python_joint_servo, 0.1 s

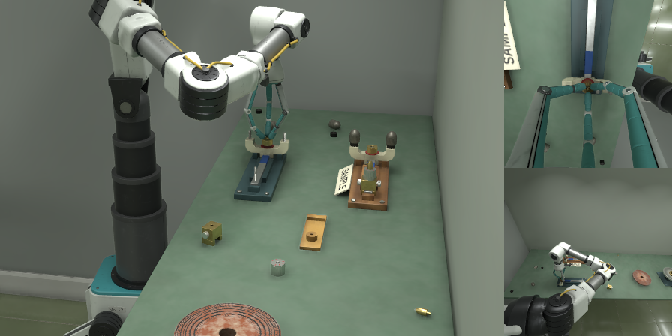R joints 63 50 -63 120 -103 103 97, 390 -153 85, -1 0 -100, -84 54 1, 12, tips 0 -12 200, 10 6 199, -11 6 200. Torso joints 374. Base. Camera 481 -2004 795, -6 91 -40, 100 7 -1
arm.servo_j([1.095, 0.874, -1.094, 2.102, -1.805, 1.798, 1.698])
arm.gripper.move(0.012)
arm.move_thumb(0.000, -0.012, 0.200)
arm.move_index(0.010, 0.006, 0.199)
arm.move_middle(-0.011, 0.006, 0.200)
torso.move(0.374)
base.move(0.000, 0.000, 0.000)

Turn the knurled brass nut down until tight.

arm.servo_j([1.132, 0.883, -1.137, 2.109, -1.795, 1.773, 1.048])
arm.gripper.move(0.011)
arm.move_middle(-0.010, 0.006, 0.200)
